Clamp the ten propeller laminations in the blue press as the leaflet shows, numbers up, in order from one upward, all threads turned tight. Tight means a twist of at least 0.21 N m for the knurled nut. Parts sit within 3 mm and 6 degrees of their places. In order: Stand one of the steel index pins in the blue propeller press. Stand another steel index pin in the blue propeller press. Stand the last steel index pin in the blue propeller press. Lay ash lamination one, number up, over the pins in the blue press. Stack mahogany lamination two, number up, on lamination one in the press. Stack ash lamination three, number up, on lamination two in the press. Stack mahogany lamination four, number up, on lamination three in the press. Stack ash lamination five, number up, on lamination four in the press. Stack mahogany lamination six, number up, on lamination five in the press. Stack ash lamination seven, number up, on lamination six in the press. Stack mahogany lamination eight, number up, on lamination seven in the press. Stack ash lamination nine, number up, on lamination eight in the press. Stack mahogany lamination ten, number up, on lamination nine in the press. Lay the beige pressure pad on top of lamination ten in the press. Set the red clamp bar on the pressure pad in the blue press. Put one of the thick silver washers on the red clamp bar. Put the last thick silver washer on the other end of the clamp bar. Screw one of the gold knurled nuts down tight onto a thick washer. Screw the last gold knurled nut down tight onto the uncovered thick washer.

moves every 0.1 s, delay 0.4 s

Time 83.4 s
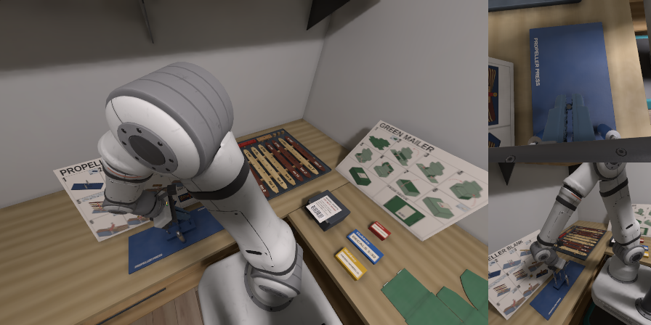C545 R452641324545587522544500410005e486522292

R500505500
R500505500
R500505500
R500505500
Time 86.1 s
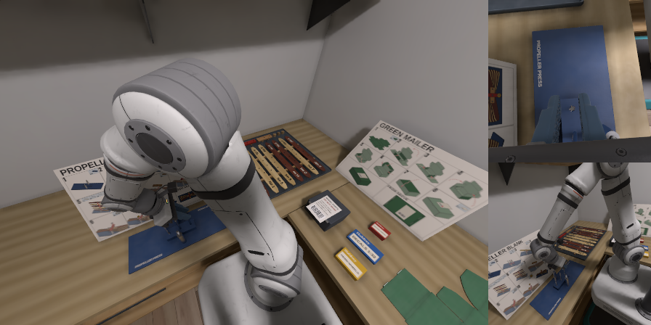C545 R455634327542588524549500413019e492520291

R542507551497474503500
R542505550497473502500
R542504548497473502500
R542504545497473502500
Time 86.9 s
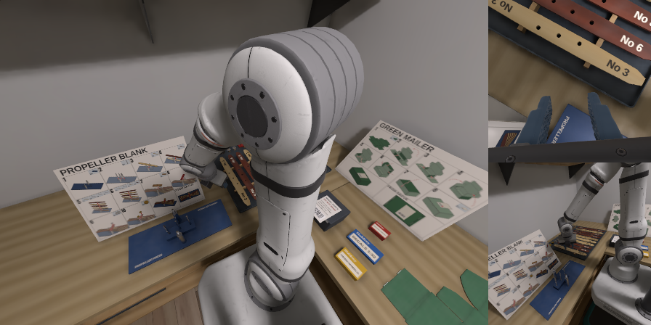C545 R485636362515593534592500460039e516515290

R535505525497479500500
R536504524497479500500
R537504524497479500500
R540505525497477499500
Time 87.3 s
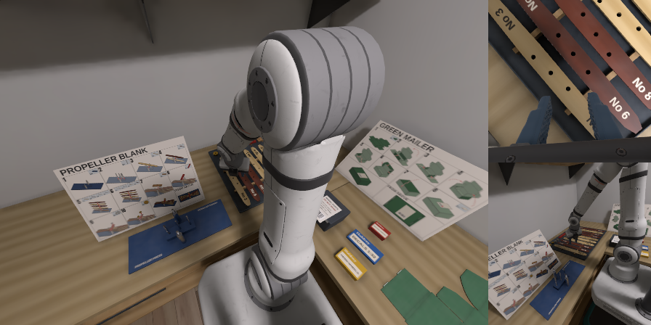C545 R501638375503595533600500492039e520515295

R542508526496475499500
R539515523497478498500
R530521518498483498500
R517524509499490499500
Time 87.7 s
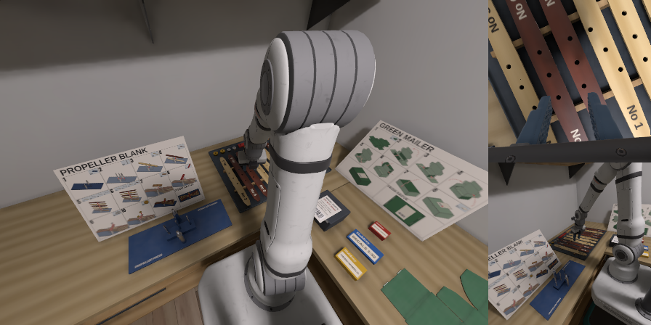C545 R518640386493596527597500525039e523517304

R507521504499495499500
R502513500
hold
hold
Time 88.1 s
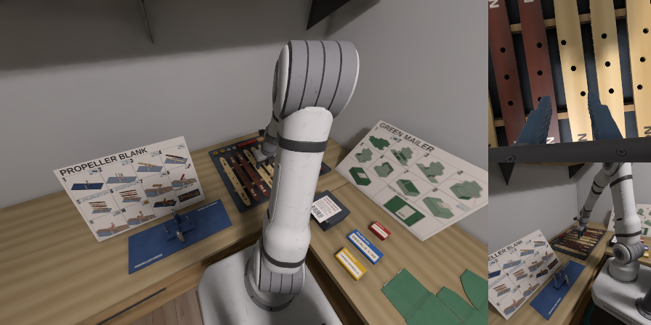C545 R529648392489597522590501544039e528521317

hold
R499501501
R500507501
R500515501
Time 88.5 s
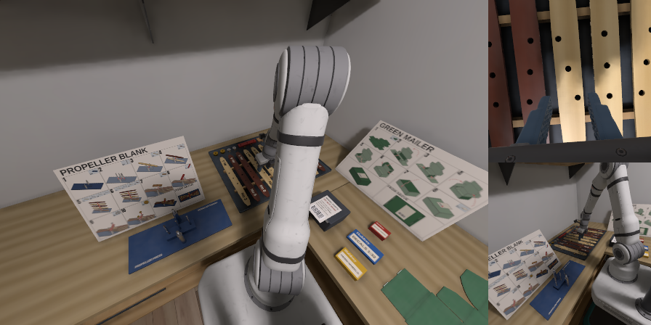C545 R529651392490597521589500545039e529522320

R500519501
R500516501
R500510500
R500505499
hold
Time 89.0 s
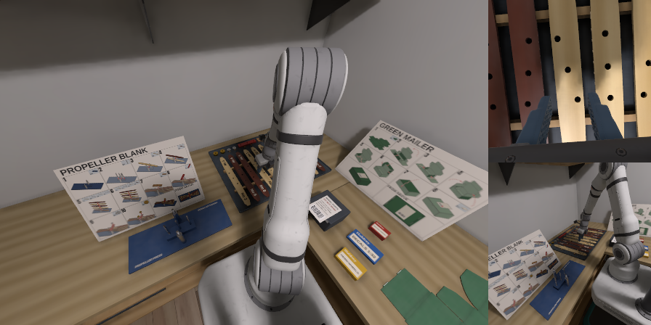C545 R529655392490597521589500545039e529524324

hold
hold
R500500500500500500461
hold
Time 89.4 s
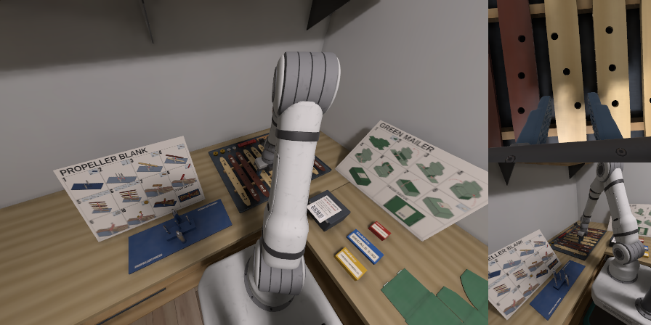C545 R529658392490597521589500545039e529525326

hold
hold
hold
hold
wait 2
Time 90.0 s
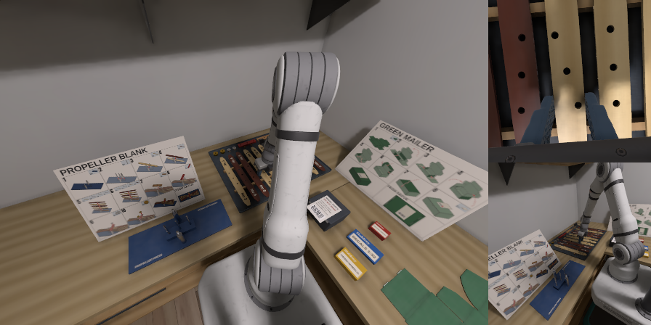C545 R529658392490597521589500545033e529525326

R500490500
R498480499500501500500
R490470492500506500500
R479468483500512500500
R467473474500518500500
R459481467500523500500
